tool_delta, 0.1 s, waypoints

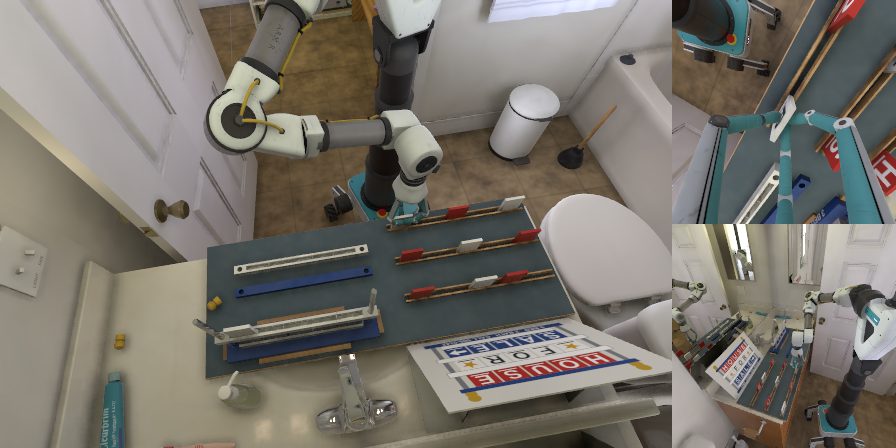R 145 878 482, 0 100 0, 16 0 -99, 5, tips 0 -10 199, 5 6 198, -5 6 197. Base. Camera 945, -4 88 47, 100 5 0

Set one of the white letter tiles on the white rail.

R499500482500499500515t500522491i482484489m519484490 B500501500
